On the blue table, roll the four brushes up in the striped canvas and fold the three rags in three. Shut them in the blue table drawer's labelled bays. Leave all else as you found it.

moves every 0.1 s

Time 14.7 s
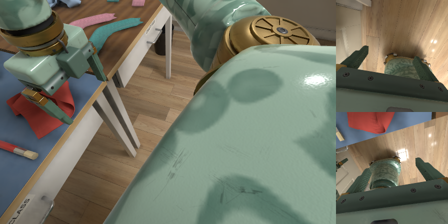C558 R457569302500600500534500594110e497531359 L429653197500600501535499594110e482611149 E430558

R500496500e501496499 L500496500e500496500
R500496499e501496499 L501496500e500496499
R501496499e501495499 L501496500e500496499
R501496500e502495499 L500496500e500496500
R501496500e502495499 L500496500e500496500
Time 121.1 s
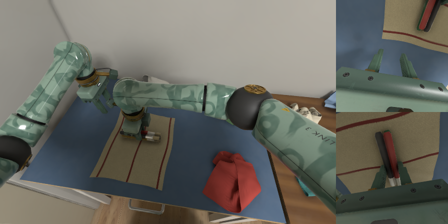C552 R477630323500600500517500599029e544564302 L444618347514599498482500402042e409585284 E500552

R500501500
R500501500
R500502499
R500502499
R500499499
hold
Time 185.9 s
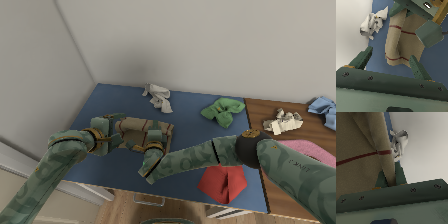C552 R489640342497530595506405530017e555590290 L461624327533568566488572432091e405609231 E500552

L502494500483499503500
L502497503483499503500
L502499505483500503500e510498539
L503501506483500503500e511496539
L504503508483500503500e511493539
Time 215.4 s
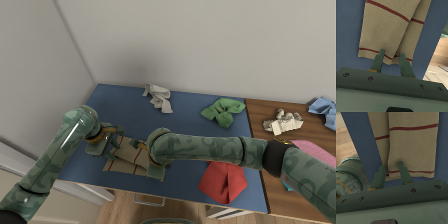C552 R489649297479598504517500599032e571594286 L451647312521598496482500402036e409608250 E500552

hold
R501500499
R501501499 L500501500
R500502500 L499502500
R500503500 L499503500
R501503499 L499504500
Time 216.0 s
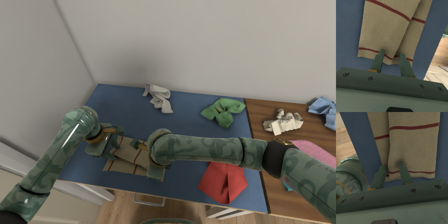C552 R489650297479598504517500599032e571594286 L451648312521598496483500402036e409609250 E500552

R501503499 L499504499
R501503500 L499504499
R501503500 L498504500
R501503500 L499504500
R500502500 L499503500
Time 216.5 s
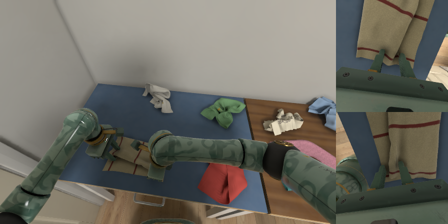C552 R489652297479598504517500599032e571595285 L450650312521598496482500402036e410609249 E500552

R500501499 L500502499500499501500
hold
L500500500500500500500
R500500500
hold
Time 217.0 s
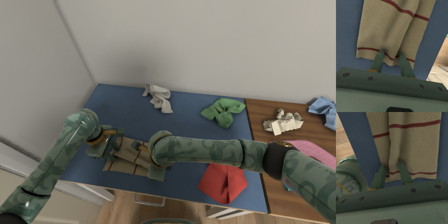C552 R489652297479598504517500599032e571595285 L450651312520598496483500401036e410609249 E500552

R500500500500500500496 L500499500500500500496
hold
L500499499500500500496
R500500500500500500496 L500500499
L500500499500500500496
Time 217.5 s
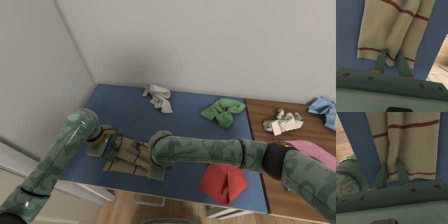C552 R489652297479598504517500599024e571595285 L450651312520598496483500401024e410609249 E500552

R500499499500500500496
L500499500500500500496
R500500500500500500496
L500500500500500500496
R500500500500500500496
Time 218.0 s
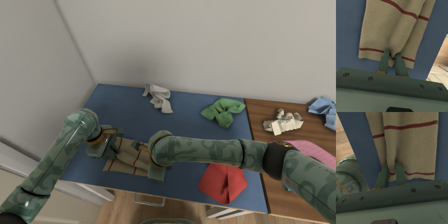C552 R489652297479598504517500599017e571595285 L450651312520598496483500401016e410609249 E500552

L500500500500500500496
hold
L500499500500500500497
hold
L501500499500500500497
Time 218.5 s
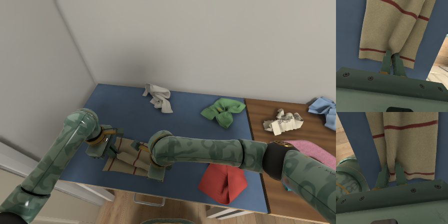C552 R489652297479598504517500599017e571595285 L450651312520598496483500401002e410609249 E500552

L501500499
hold
hold
L500500500500500500497
hold
L500499500
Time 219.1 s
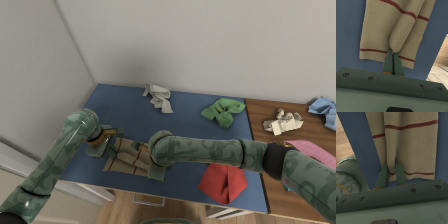C552 R489652297479598504517500598017e571595285 L450651312520598496483500401002e410609249 E500552

L500499500500500500506
hold
hold
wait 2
R501497500 L500498500501500500500
R501495501501500500500 L500495501502500500500
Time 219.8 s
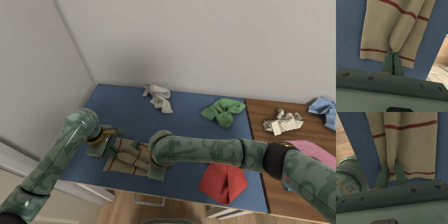C552 R489651297479598504517500598017e572595285 L450650312520598497483500401002e410609249 E500552

R500492502503500499500 L500492501503500500500
R500490502504500499500 L500490502504500499500e500501497
R500488502504500499500 L500489502504500499500e500501496
R501489503503500499500 L501489502504500499500
R501491502503500500506 L501491502503500500500
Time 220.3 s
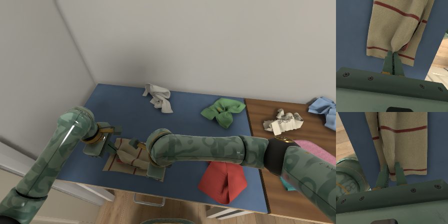C552 R489646299481598510517493598016e571593287 L451645314522598504483507402002e409609248 E500552

R500494501502500500500 L500494501502500500500
R500496501 L500496500
R500498500
L500500500501501500500
hold
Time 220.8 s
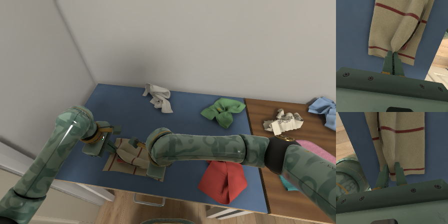C552 R490645299481598511517492598016e571592288 L450644314522597505482509402002e408609247 E500552

L500499500500500500500
hold
hold
hold
R500502499
R500504499499500500500
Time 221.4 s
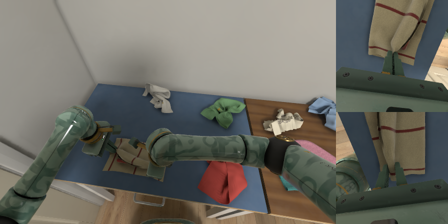C552 R490646299481598511517492598016e572593288 L450644314522597505483509402002e408609248 E500552

R499507498498500501500
R499509497497500501500
R500510497496500501500
R500509497496500501500
R500508498
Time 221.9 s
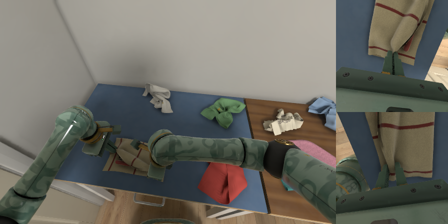C552 R489650297479598505517498598016e572594286 L450644314522597505483509402002e408609248 E500552

R500505498498500500500
R500502499
hold
R500500500
hold
R500500500500500500516
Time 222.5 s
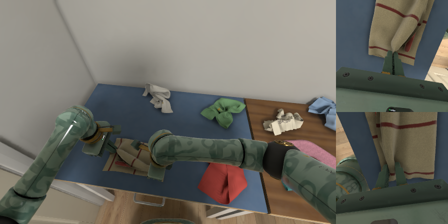C552 R489652297479598504517500598016e571595286 L450644314522597505483509402002e408609248 E500552

hold
hold
hold
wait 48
R502500499
R503500499
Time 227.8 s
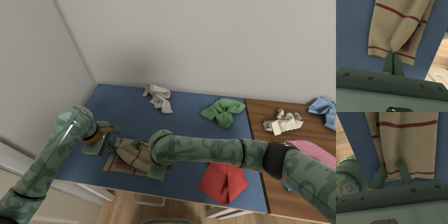C552 R490652297479598504517500598032e572595285 L450644314522597505483509402002e408609248 E500552

R506500498
R507500498
R508500498
R508500498
R506500499
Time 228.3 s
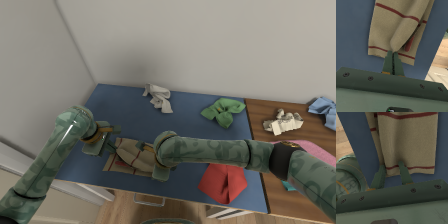C552 R493652296479598504517500598032e575595285 L450644314522597505483509402002e408609248 E500552

R505500499
hold
hold
hold
R500499500500500500496
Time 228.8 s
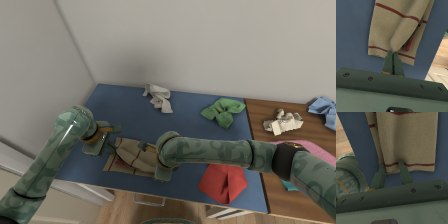C552 R494652296479598504517500598032e577595284 L450644314522597505483509402002e408609248 E500552

hold
R500500500500500500496
hold
R500500499500500500496
hold
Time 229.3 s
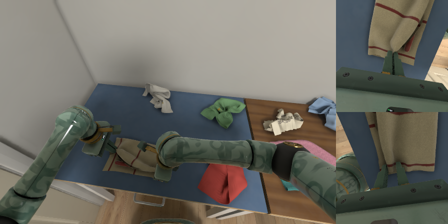C552 R494652296479598504517500598021e577595284 L450644314522597505483509402002e408609248 E500552

R500499500500500500496
hold
R500500500500500500496
hold
R500500499500500500497
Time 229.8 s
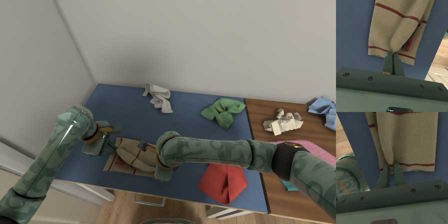C552 R494652296479598504517500598010e577595284 L450644314522597505483509402002e408609248 E500552

hold
R500499500500500500497
hold
hold
hold
R500500499500500500497
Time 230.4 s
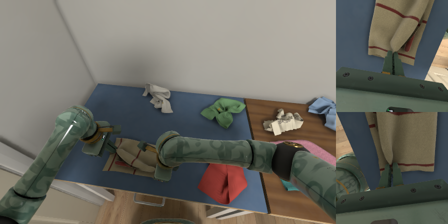C552 R494652296479598504517500598006e577595285 L450644314522597505483509402002e408609248 E500552

hold
hold
hold
R501495501501500499500 L500498500
R501490502503500499500 L501496500
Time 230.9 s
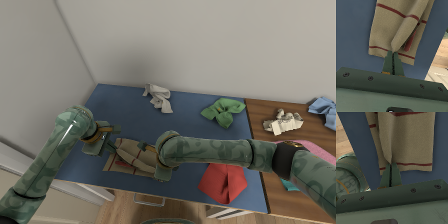C552 R495650297480598505517499598002e577594285 L450643314522597505483509402002e408609248 E500552

R501485504504500499500 L501493500
R502482506505500499500 L501491501
R503481508505500499500 L501490503
R503482510504499500500 L501490505
R503483513503499500500 L501490508501500499500
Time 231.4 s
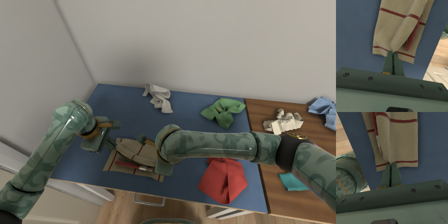C552 R496641301481597512517491598002e577591288 L451639316522597505483509402002e407607251 E500552

R504484516502500499500 L501490510502500499500
R504486517502500499500 L501490511e504499509
R504487518502500500500 L502490512502500500500
R504488518502500500500 L503490513502500500500
R504489518 L502491513502500500500
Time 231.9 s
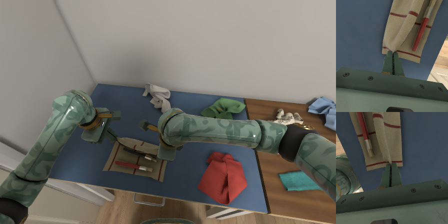C552 R498634310482597516516487598002e579585292 L452634322522597508483512402002e408606257 E500552

R504492519502500499500 L502494514502499499500
R504494520 L502496515502499499500
R504497520502500500500 L503498516502500500500
R504499521 L503500517
R504501521 L503502518502500500500e513501510
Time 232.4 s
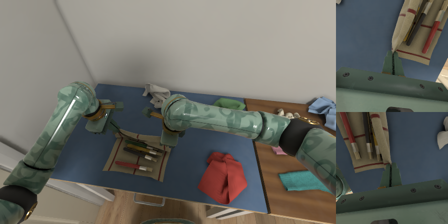C552 R500632320482597518516485597002e579582294 L453633330523597511483515403002e411605263 E500552

R504502522501500500500 L503503518
R504503521502500500500 L503503518
R504503521 L502504518501500500500
R504504520 L503505517502500499500
R504506520501501500500 L503506516
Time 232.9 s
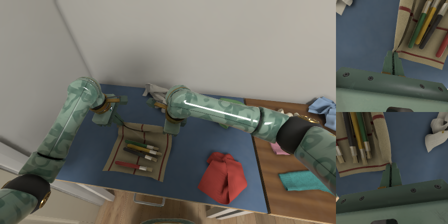C552 R502634332482597519516483597002e578581295 L455635340524596512483517403002e417604268 E500552

R504508519 L503508516
R504511518501500500500 L502510515
R503513517 L502511515
R503514516 L502512514
R503515516 L502514514
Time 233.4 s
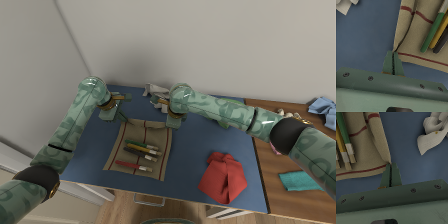C552 R505642342483596520517483597002e576583295 L456642349524596513483517403002e421603273 E500552

R503516517 L503515515
R502515515500500500500 L503514513500499500500
R502513511499500501500 L501512510499499500500
R502511508498500501500 L501510506498500500500
R501509506 L501507504498500501500
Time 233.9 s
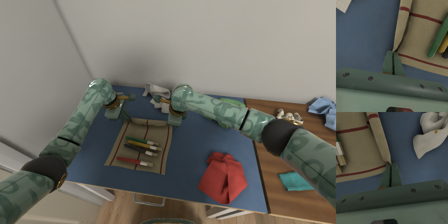C552 R506650349482597518516485598002e571584295 L457649355523597511483515403002e425600278 E500552

R501505503499500500500 L500504502
L500501501
hold
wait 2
R500499500500500500520 L500500499500500500520
hold
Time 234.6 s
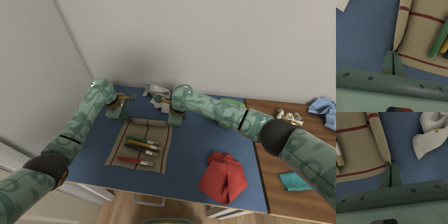C552 R506650349482597517516486598010e570584295 L457649355523597510483514402007e426600279 E500552

hold
L500499500
hold
hold
R500493501500501500540 L501493501500500500528
R501487502500501500540 L500486503
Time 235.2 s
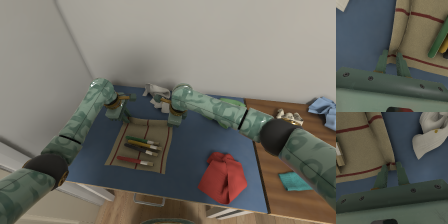C552 R506650349482597517517486598022e570584295 L457649355523597510483514402022e426599280 E500552

R499482500500500500540 L497480503
R495481496499500499515 L494479502499500500500
R488484489498501498500 L489482498498501500500e497497503
R482489482497501497500 L484487494498501500500
R478492478496500496500 L482491492497500500500
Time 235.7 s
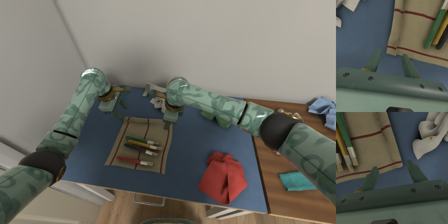C552 R501641346484598515518488598070e568581297 L453639355523597508482512402050e424598281 E500552

R477493478496500496500 L482491492
R477494477496500496500 L483491492498500501500
R478495477496500496500 L483491491497500501500
R479497477497500496500 L485493492497500500500
R480500476497500497500 L489495492498500500500
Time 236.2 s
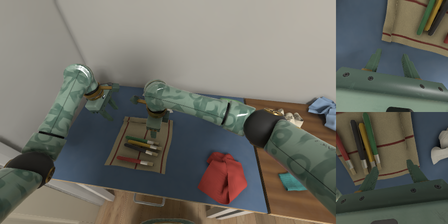C552 R489638334492599508517494598070e558579298 L444635351522597504483508402050e418597279 E500552

R481504476497501497500 L493497491498500501500
R482508475497501497500 L496498491497500501500
R482509474498500498500 L498500491497500500500
R482509474498500498500 L498500491498500500500
R482509474498500497500 L497500491498500501500
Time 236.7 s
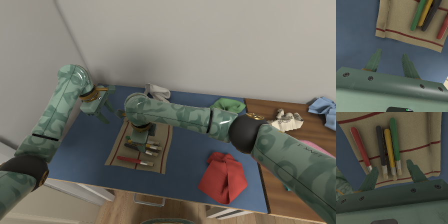C552 R480642322496600504518497598070e548581296 L441635347521598500483504402050e415597277 E500552

R483508476498500497500 L498499492497500500500
R486507480498500498500 L498499493
R490505485 L499499495499500500500
R495502492499500500500
hold
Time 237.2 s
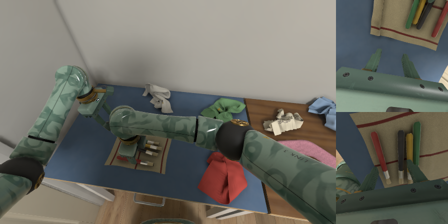C552 R472646312500600500518500598070e541583293 L440634344521598497483501401050e413597276 E500552

L500500499
hold
R500500500500500500497
R501503498
R502506497
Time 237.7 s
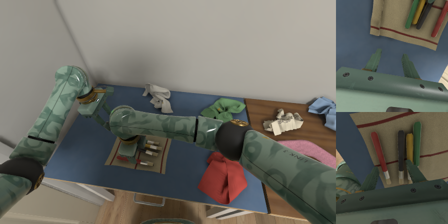C552 R472646311500600500518500598067e541583293 L440634344521598497483501401050e413597276 E500552

R503507497
R503506497500499499500
R502504498
hold
hold
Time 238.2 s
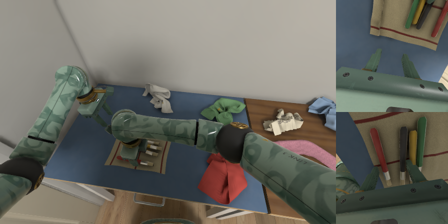C552 R473649310501600500517500599067e542584292 L440634344521598497483500401050e413597276 E500552

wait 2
R500501500
R500503500
R501503499
R501503499500500501500
R500503500
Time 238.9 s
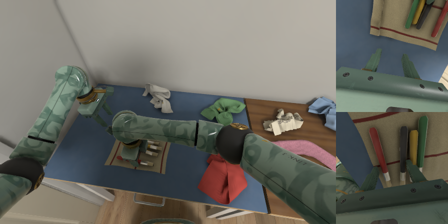C552 R474650310500600500517500599067e542585292 L440634344521598497483500401050e413597276 E500552

R500503500
R500503499
R500500500
R500499499
hold
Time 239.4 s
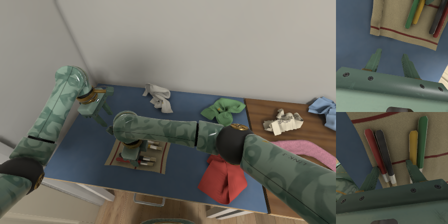C552 R473651311500600500517500599067e542585291 L440634344521598497483500401050e413597276 E500552

hold
hold
hold
R499500498500500500496
R498501498
